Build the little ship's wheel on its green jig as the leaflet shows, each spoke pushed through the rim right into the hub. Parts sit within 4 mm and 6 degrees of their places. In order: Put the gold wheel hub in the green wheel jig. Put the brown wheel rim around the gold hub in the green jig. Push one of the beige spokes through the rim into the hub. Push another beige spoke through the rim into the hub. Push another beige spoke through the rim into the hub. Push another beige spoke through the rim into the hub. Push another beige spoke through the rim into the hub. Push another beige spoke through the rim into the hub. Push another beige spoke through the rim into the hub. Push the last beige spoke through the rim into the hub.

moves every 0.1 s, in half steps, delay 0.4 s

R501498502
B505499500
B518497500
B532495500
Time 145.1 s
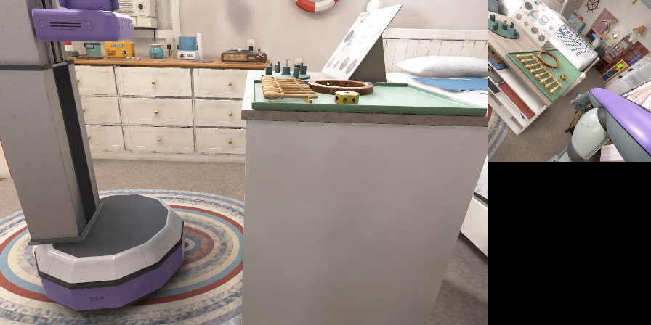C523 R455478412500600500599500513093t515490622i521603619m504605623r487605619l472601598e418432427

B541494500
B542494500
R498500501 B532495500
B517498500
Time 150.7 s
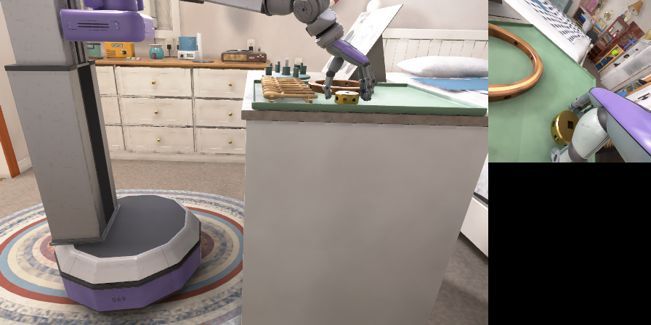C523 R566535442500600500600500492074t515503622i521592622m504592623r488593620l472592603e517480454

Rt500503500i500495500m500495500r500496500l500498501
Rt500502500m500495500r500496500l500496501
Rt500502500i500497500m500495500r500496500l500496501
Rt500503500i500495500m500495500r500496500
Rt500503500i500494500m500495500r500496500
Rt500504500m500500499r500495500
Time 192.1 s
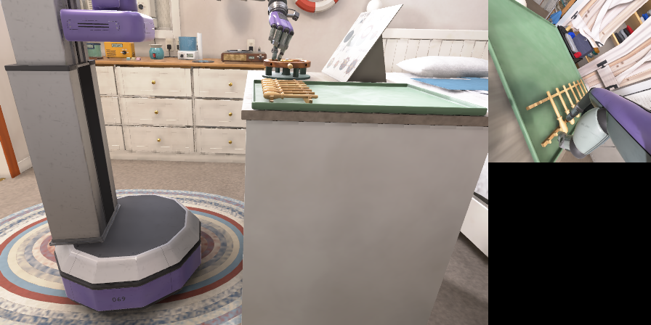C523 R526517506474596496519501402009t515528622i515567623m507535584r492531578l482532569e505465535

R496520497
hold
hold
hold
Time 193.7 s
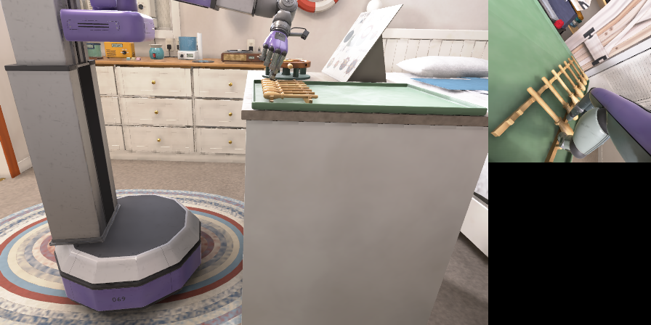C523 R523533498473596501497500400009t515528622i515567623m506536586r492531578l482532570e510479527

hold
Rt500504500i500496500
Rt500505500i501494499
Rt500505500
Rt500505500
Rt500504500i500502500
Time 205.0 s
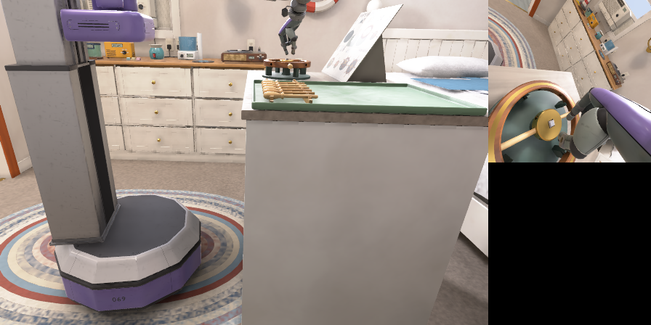C523 R549517580525597499465510593009t515528622i515568622m507536584r491530576l481532569e523463551

R497498410500598496500
R493498410499598494500l500500501
R489498411497598495500
R486500411498600496500
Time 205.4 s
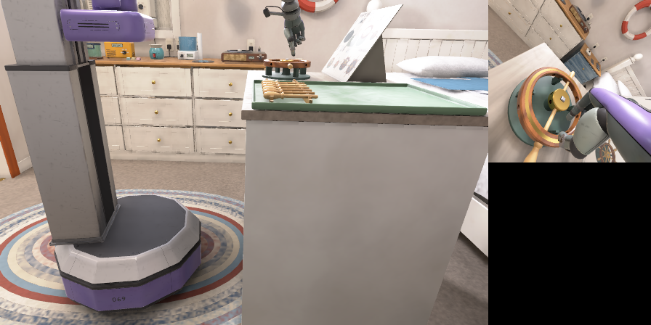C523 R549517561519597485534508594009t515528622i515568622m506537587r491531578l482532570e507463540

R483500412496600497500
R477498411496600496500
R473498411494598496500
R467498407495600498500
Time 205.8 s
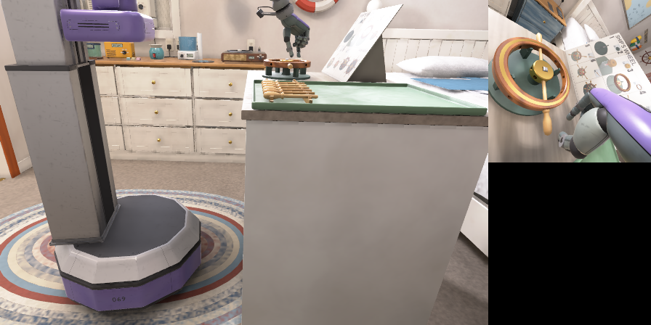C523 R548517543507597476586506550009t515528622i515568622m506536587r491531578l481532571e496463537

R464500406493602499500
R461498405493600499500
R457498405494600501500
R452498405494600501500
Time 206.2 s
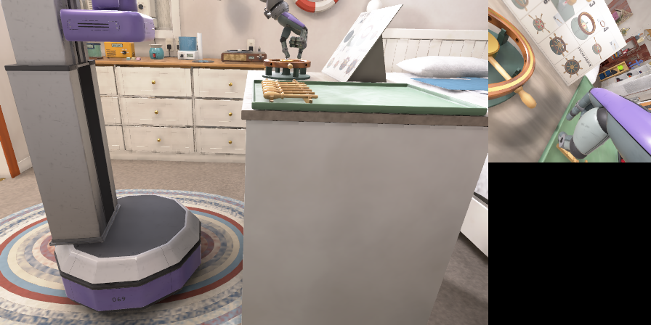C523 R542517525491597477598505482009t515528622i515568622m506536587r491531578l481532571e494464537

R449500407493598504500
R450502413493594504500
R457518428496578504500
R467536447496558504500
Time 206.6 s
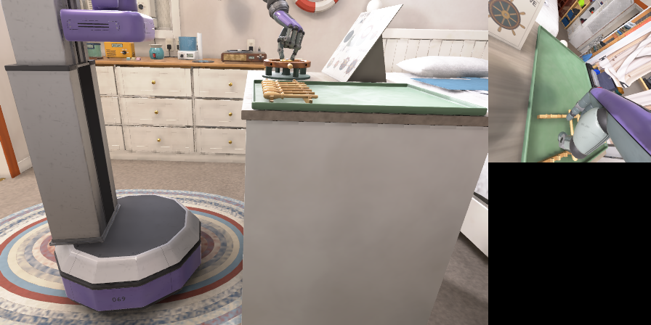C523 R534517506479597487562503422009t515528622i515568622m506536587r491531578l481532571e500464531

R480544470497534504500
R491538487
R498522496
R499508498
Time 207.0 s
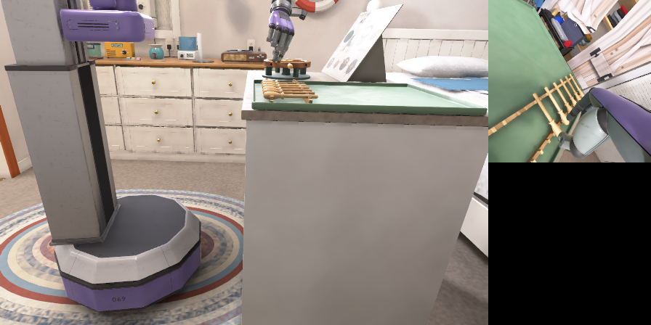C523 R524520490474597499507501400009t515528622i515568622m506536587r491531578l481532571e508468520

hold
hold
hold
R498498501500502500500
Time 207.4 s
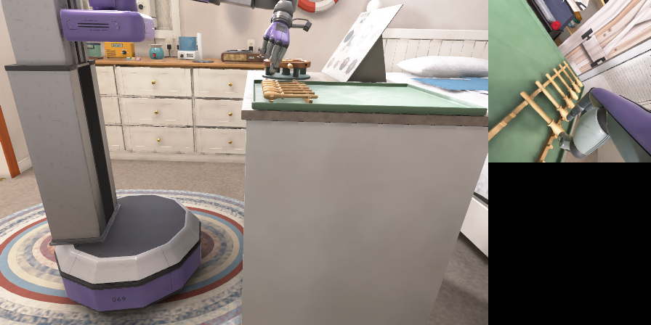C523 R523526488473596501497500400009t515528622i515568622m506536587r491531578l481532571e509473518

hold
hold
hold
R499508498
R500518500
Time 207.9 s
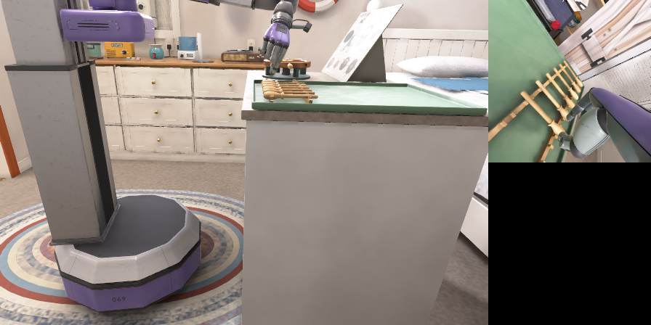C523 R523526488473596501496500400009t515528622i515568622m506536587r491531578l481532571e509473518

R500528500500502500500
R500532500
R499528498
R497520499
R498508501
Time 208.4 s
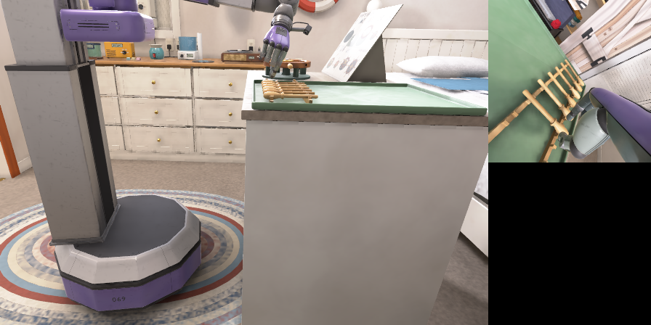C523 R523530488473596501496500400009t515528622i515568622m506536587r491531578l481532571e510476518

R500502500
hold
hold
hold
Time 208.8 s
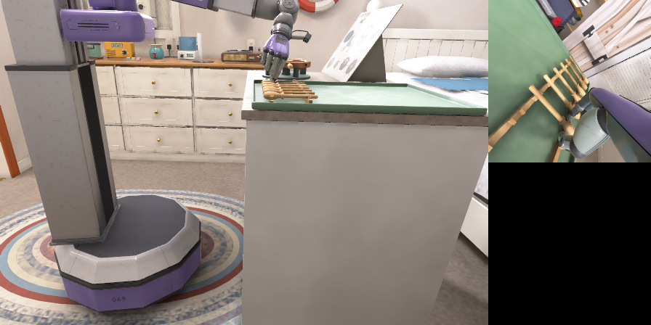C523 R523534488473596501495500400009t515528622i515568622m506536587r491531578l481532571e510480518

Rt500503500i500501500
Rt500504500i500499500
Rt500504500i500500501
Rt500504500
Rt500504500i500498500
Ri500495499
Rt500503500i500495499
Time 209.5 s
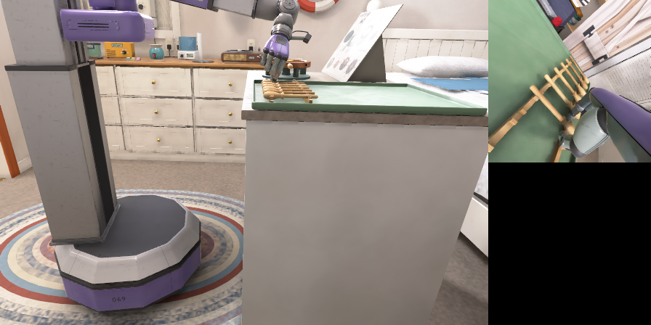C523 R523534488473596501495500400006t515531622i515568623m506536587r491531578l481532571e510480518

Rt500503500
Rt500499500i500504501
Rt500503498i500499500m500499499r500500498l501500499
Rt501507497i501496499m500498496r500499496l502499496
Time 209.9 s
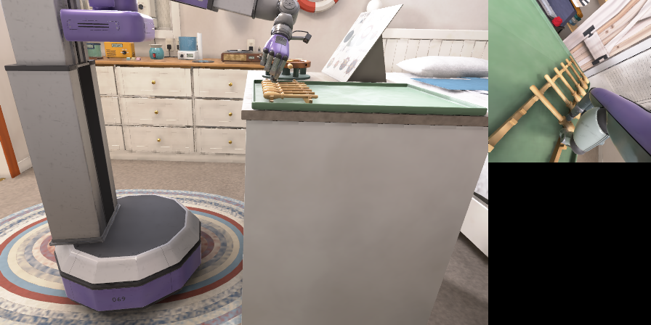C523 R523534488473596501495500400001t515535622i515564622m506536587r491531578l481532571e510480518

Rt501509497i501492499r500499496
Rt501509497i501493498m500498496r500499496l502499496
Rm501498496r500499496l502500496
R497488499i501493498m501498496r500499496l501499496
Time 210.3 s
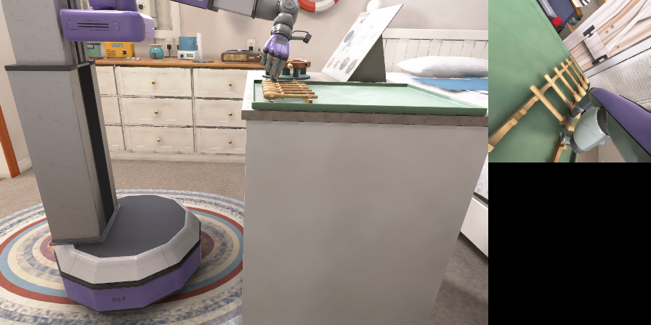C523 R523534488473596501495500400000t515536621i516565622m506536586r491531578l482532570e510480518

R497470499t501509497m500499496r500499496l501499496
R498444505i501492499m500499496r500499496l501499496
R495422516t501509497m500499496r500499496
R487424540501500502500t501509497i501490498m500499496r500499496
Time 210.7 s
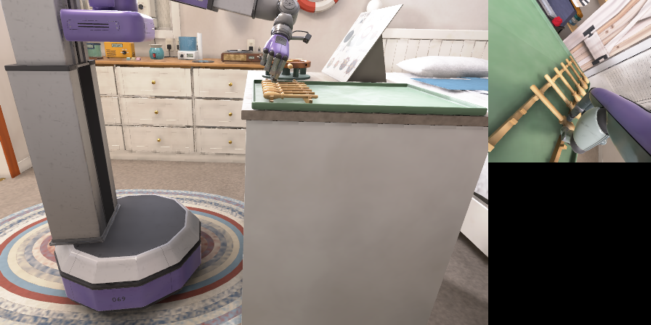C523 R523534488473596501495500400000t515537621i516563622m507533581r492530573l484531564e510479518

R479448569503500501500t501510496i502488497m500499496r500499496l500501499
R472474595505500502500t501511495i502488497m500500496r500500496
R466490615505500502500t501514495i502486496l500501499
R464498624505500502500m500500498l500501499
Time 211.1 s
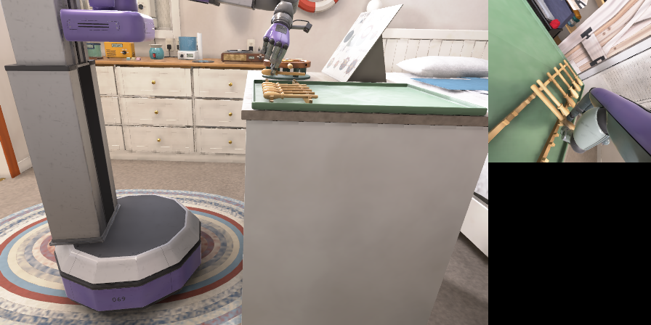C523 R522522490473596501495500400000t515538621i516563622m507532576r492528569l484530559e508468522

R463500626507500501500m500501498r500500497
R463500626507500501500
R463500626507500501500
R463500626508500503500
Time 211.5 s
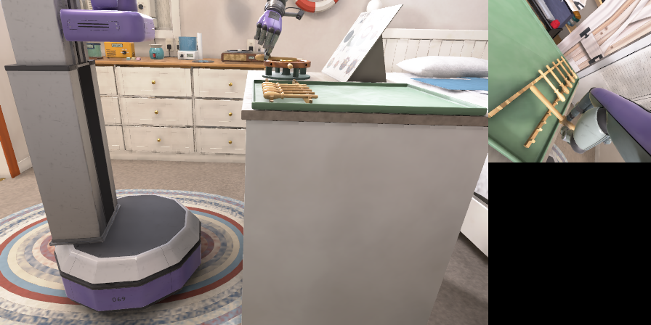C523 R516517510472596504496502400000t515538621i516563622m507532572r492528566l483531557e502464539

R463500626508500503500
R463500626508502503500
R462500629509502500500
R464500624509500500500
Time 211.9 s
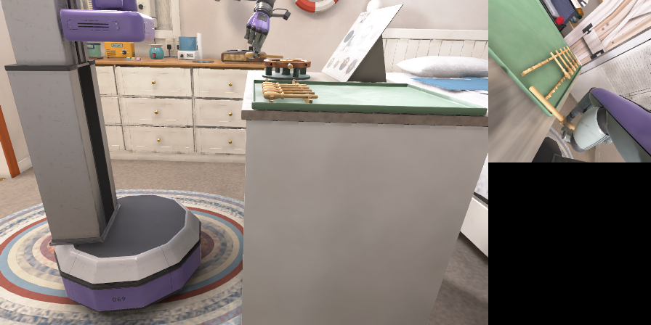C523 R509517536472596507496506400000t515538621i516563622m507533570r492528565l483531556e495464558

R465502621508500503500
R470514605508500503500
R476532581
R485544550
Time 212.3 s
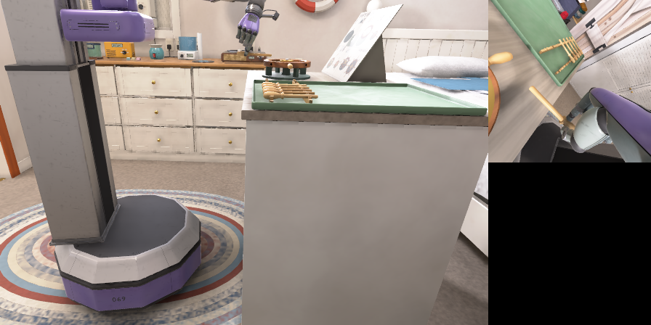C523 R501517562472595511496510401000t515538621i516563622m507533570r492528564l483531556e489463577

R492544524
R498530505
hold
R499502498
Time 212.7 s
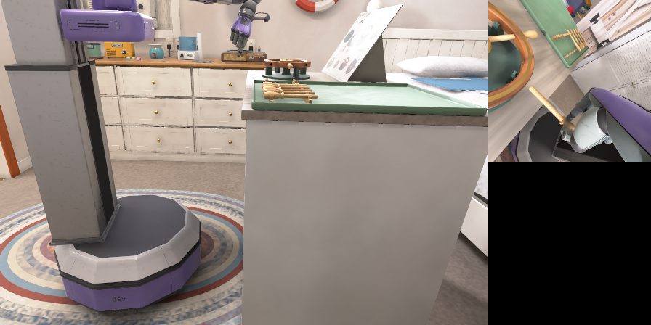C523 R495521582471595513496513401000t515538621i516563622m507533570r492528564l483531556e485467590

hold
hold
Rt503514495i502486497r500501498l501500503
hold
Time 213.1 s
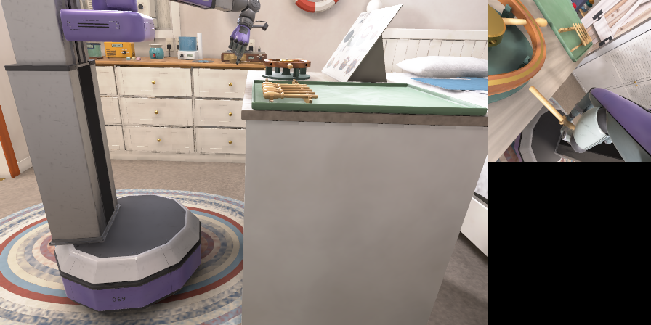C523 R495527583471595514496514401000t515538621i516563622m507533570r492528564l483531556e485470591

hold
Rt502514494
Ri502487497l501500502
Rt501515494
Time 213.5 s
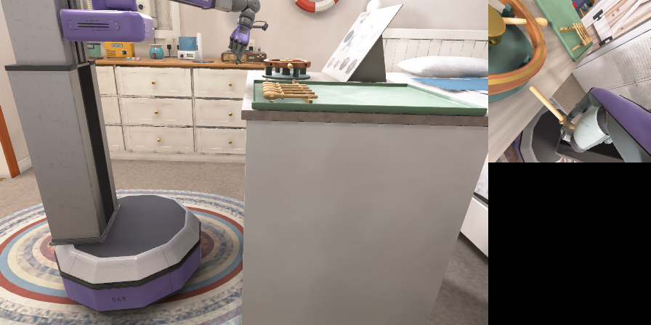C523 R495527583471595514496514401000t515538622i516563622m507533570r492529565l483531557e485470591

hold
hold
hold
R501498497500500496500
R501498497499498489500
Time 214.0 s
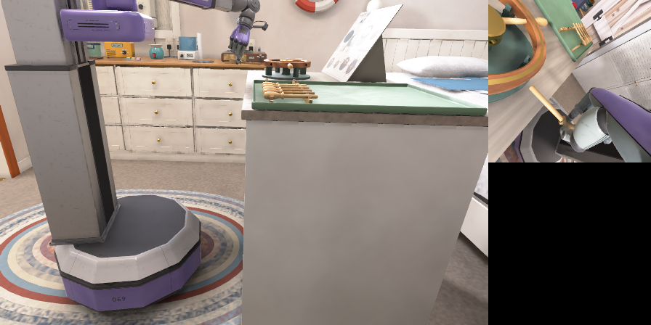C523 R495527583471595514496514401000t515538622i516562622m507533570r493529565l483531558e485470591

R503498496499498489500
R507498496501498493500
R512498496
R514498497
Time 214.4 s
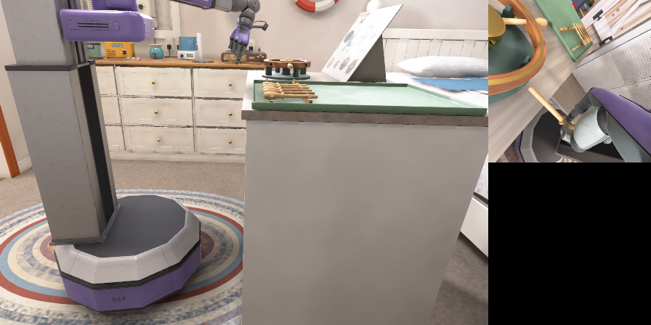C523 R495527583473595514496514401000t515538622i516562622m507533570r493529565l484531558e484470591

R521498498
R530498496
R543498496
R554498495
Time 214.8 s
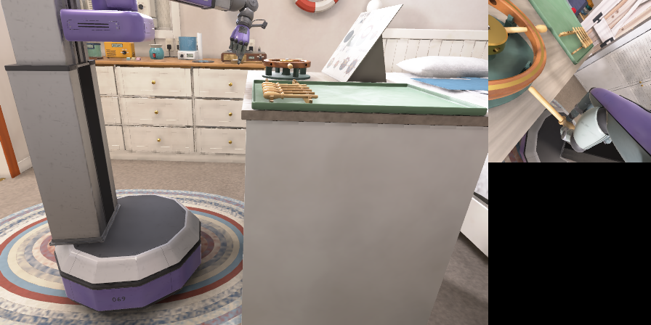C523 R497527583477596514498514401000t515538622i516562622m507533570r493529565l484531558e484470591

R561500496t508510497i502490498l499499503
R550500497t502504498i501495498
R532498497
R519498497l501500502
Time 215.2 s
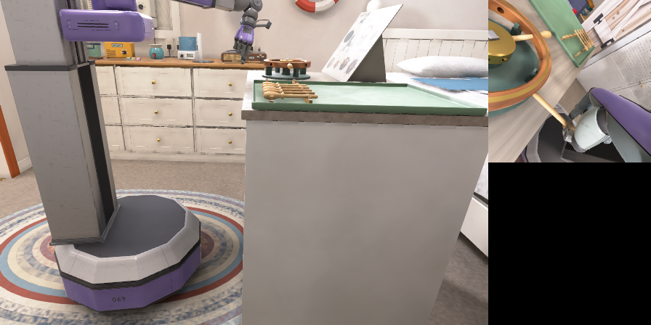C523 R503526583477596514498514401000t511543620i517556621m507533570r493529565l483531558e492470591

Rl501500502
hold
R498498496l501500502
hold
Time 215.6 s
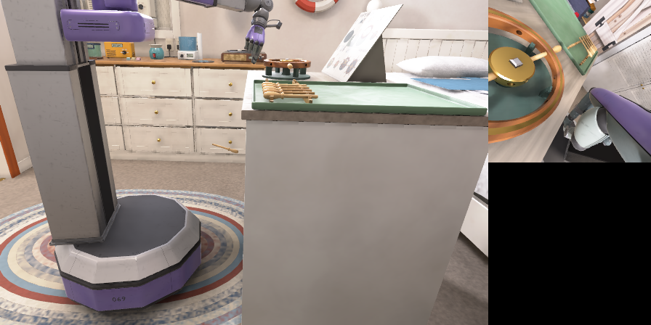C523 R513526583477596514498514401000t513544619i517554620m507533570r493529564l482530560e499470592

Rl501500502
hold
hold
Rl501500502 B497500500
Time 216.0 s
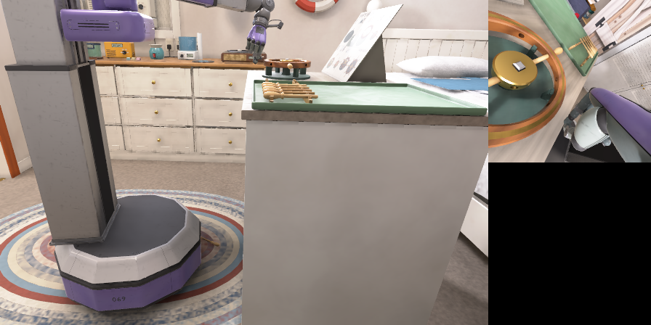C523 R513526583477596514498514401000t513544619i517554620m507533570r493529564l482530561e499470591

B490500500
B478500500
Rl501500502 B466500500
B456500500
B448500501
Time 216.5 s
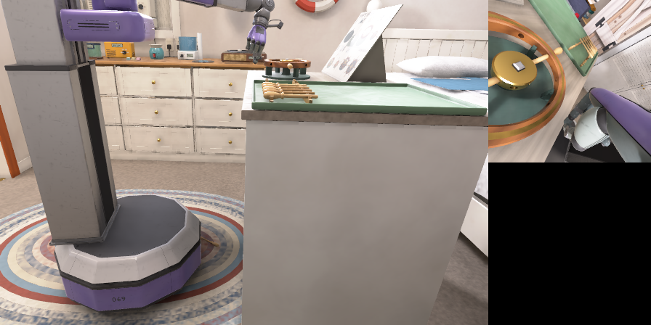C523 R513527583477596514498514401000t513544619i517554620m507533570r493529564l482529562e498470591

B441500501
B437500500
B433500500
B432500500
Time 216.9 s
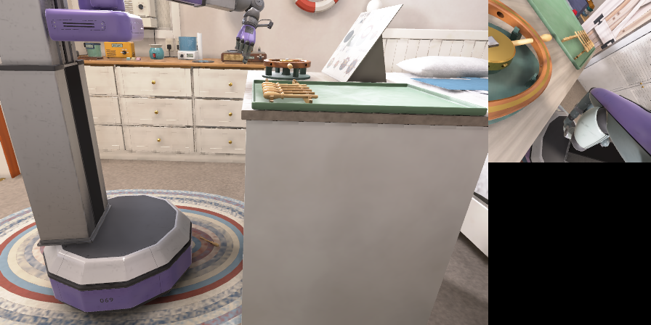C523 R497526581477596514498514401000t513544619i517554620m507533570r493529563l482529563e480470589

B435500501
B439500501
B445500500
B453500500
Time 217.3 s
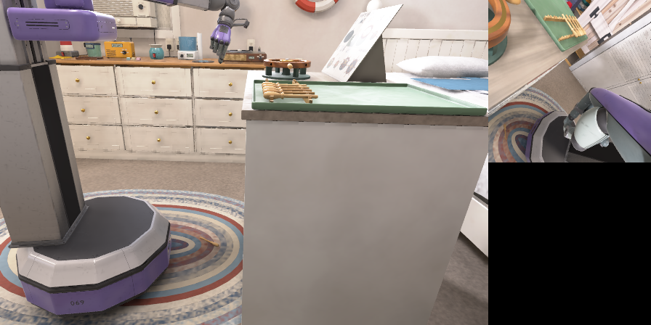C523 R470526577477596514498514401000t513544619i517554620m507533570r493529563l482529563e452470586

B462500500
B472500500
B485500500
hold
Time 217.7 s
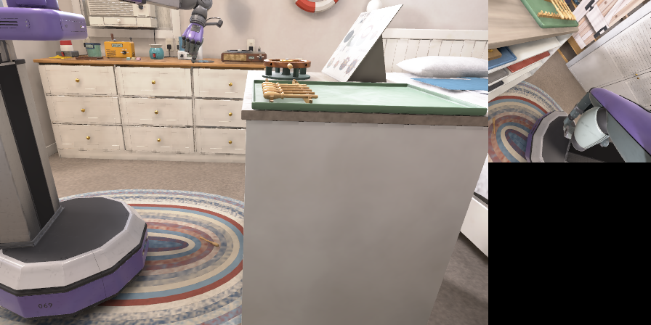C523 R445526574477596514498514401000t513544619i517554620m507533570r493529563l482529563e429470583

hold
hold
hold
hold
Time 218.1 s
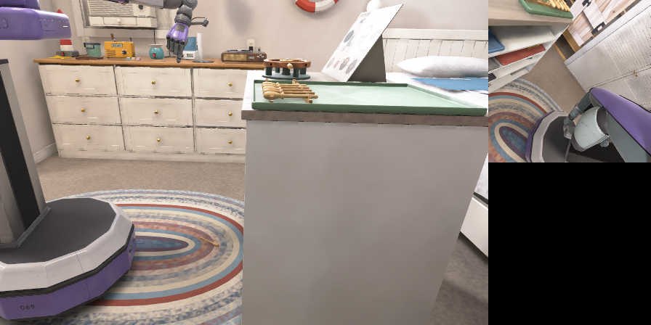C523 R434526573477596514498514401000t513544619i517554620m507533570r493529563l482529563e421470582

hold
hold
R499502498
R499506498e500508500
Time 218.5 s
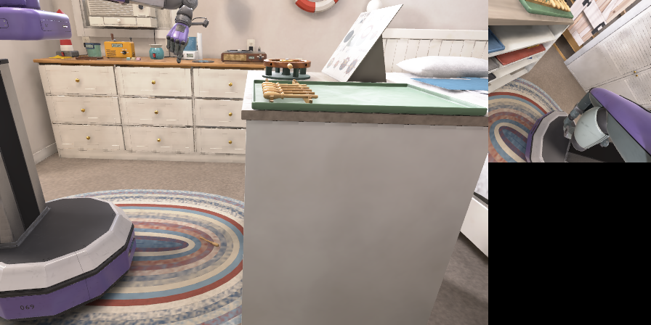C523 R435526573477596514498514401000t513544619i517554620m507533570r493529563l482529563e421470582

R499514498e500516500
R499520498e500522500
R499528498e500530500
R499534498e500536500
R498540496e500542500
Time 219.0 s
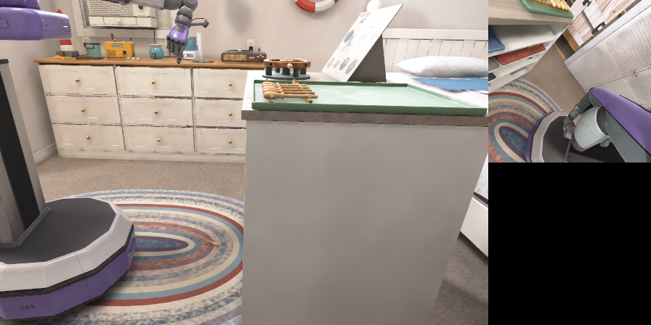C523 R435528573477596514498514401000t513544619i517554620m507533570r493529563l482529563e421472582

R498544496e500546500
R499552498e500554500
R499558498e501558502
R499554498e500554500
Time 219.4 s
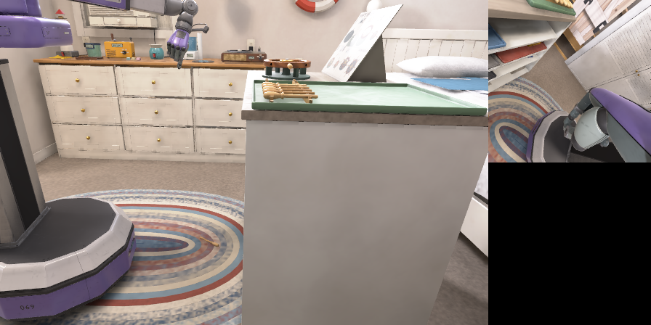C523 R435534573477596514498514401000t513544619i517554620m507533570r493529563l482529563e421479582

R499546498e499548498
R499540498e500542500
R499540498e500542500
R499542498e500544500
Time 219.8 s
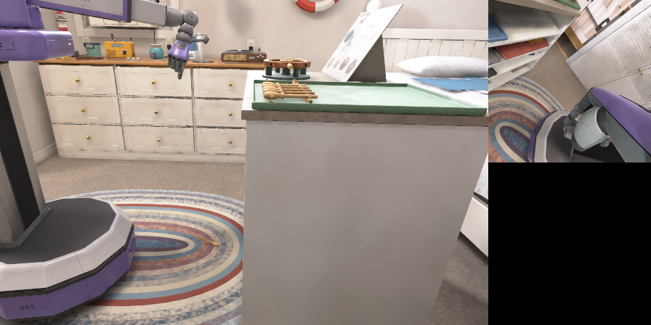C523 R435546573477596514498514401000t513544619i517554620m507533570r493529563l482529563e421490582

R499544498e501546497
R499544498e500546500
R499544498e500546500
R499546498e500548500
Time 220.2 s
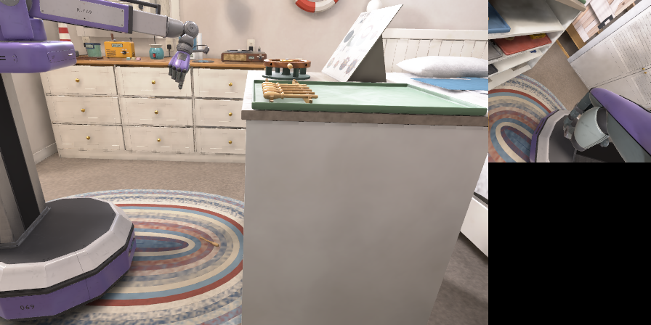C523 R435555573477596514498514401000t513544619i517554620m507533570r493529563l482529563e421499582

R499548498e499550498
R499542498e500544500
R499542498e500544500
R499544498e500546500
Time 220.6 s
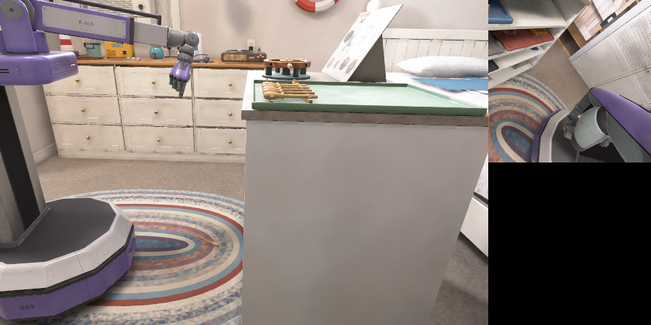C523 R435564573477596514498514401000t513544619i517554620m507533570r493529563l482529563e421509582

R499544498e500546500
R499546498e499548498
R499544498e500544500
R499534498e500536500
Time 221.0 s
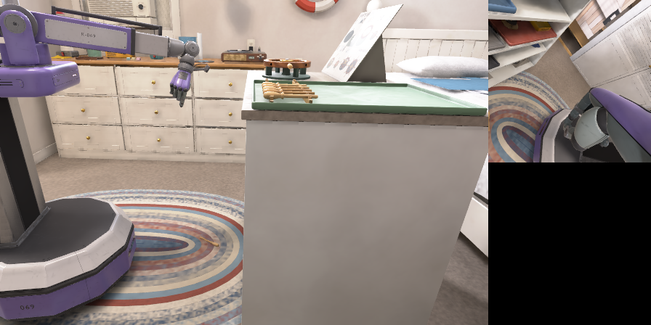C523 R435574573477596514498514401000t513544619i517554620m507533570r493529563l482529563e421518582

R499536498e500538500
R499540498e500542500
R501540497e500542500
R499538498e500540500
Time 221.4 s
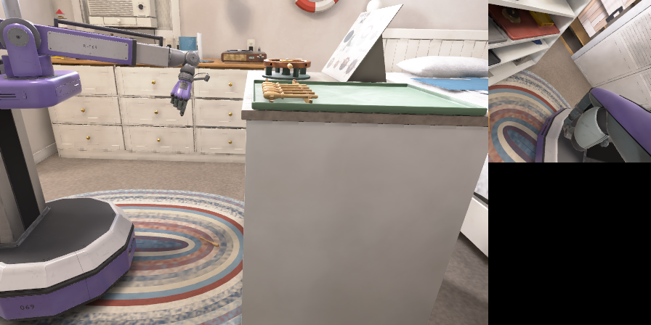C523 R435583573477596514498514401000t513544619i517554620m507533570r493529563l482529563e421527582

R499542498e500544500
R499544498e500546500
R499546498e500548500
R499548498e500550500
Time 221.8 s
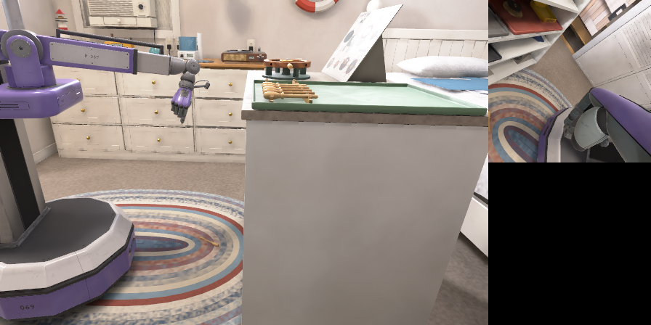C523 R435591573477596514498514401000t513544619i517554620m507533570r493529563l482529563e421536582

R499548498e500550500
R500548500e500550500
R500542500e500544500
R499538498e500540500
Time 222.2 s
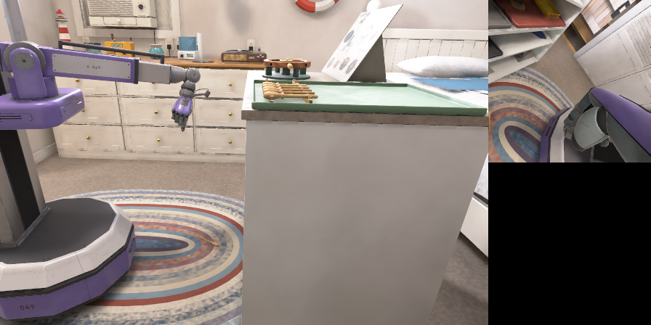C523 R435601573477596514498514401000t513544619i517554620m507533570r493529563l482529563e421545582

R499540498e499542498
R499538498e500540500
R499540498e500542500
R499542498e500544500
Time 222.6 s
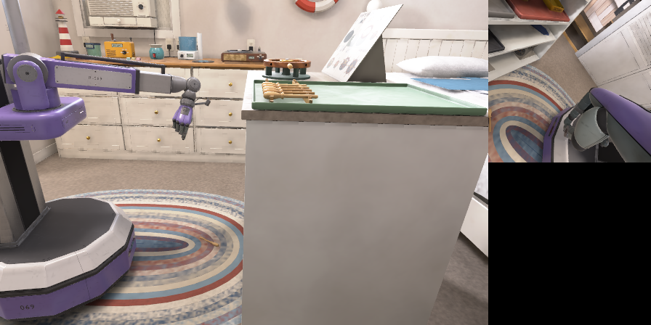C523 R435610573477596514498514401000t513544619i517554620m507533570r493529563l482529563e421555582

R499538498e500542500
R500532500e500536500
R500524500e500528500
R499518498
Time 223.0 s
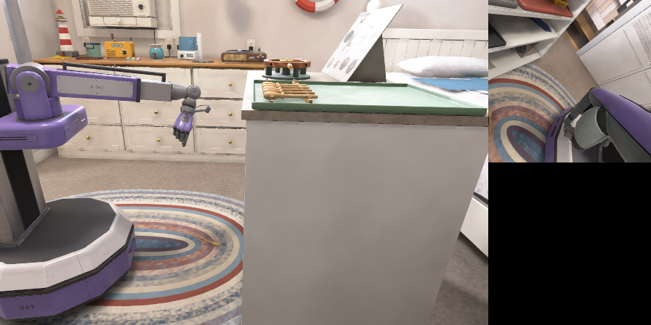C523 R435619573477596514498514401000t513544619i517554620m507533570r493529563l482529563e421563582

R499512498
Re500508500
hold
hold
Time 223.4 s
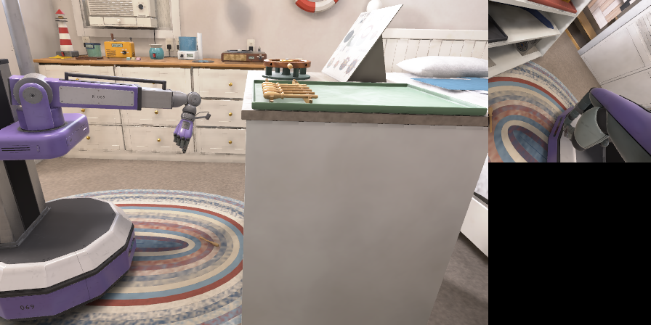C523 R435625573477596514498514401000t513544619i517554620m507533570r493529563l482529563e421569582

hold
hold
R504514498503492501500t502484503i498512503m499503515r499502514l501502504
R510530497506482504500t502483503i498513503
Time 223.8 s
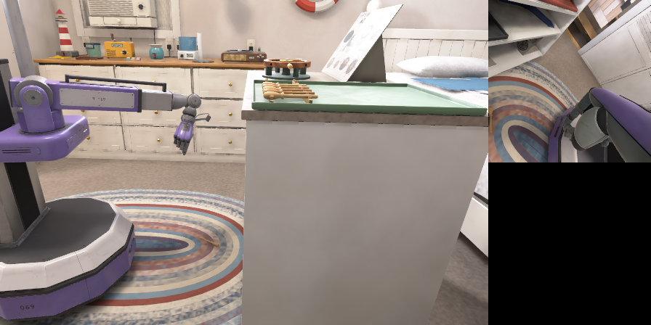C523 R435626573477596514498514401000t513544619i517554620m507533570r493529563l482529563e421570582

R520558499512468505500l501502503
R529584499517452507500m500502505r499501503l501501502
R534606501522436509500r500501501l500501502
R537616502524426508500l500501502
